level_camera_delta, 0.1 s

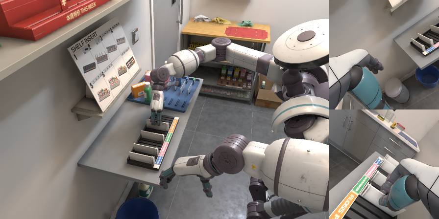R -37 887 1059, -2 100 -9, -22 -9 -97, 0, tips 21 50 153, 29 68 154, 5 67 155. L 75 710 512, 0 100 0, 95 0 -33, 119, tips 22 14 152, 30 -130 154, 6 -130 154. Base. Camera 972, 0 61 80, 100 0 0

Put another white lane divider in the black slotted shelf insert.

R500506500t501524491i499486494m502491496 L500500500 B500500500
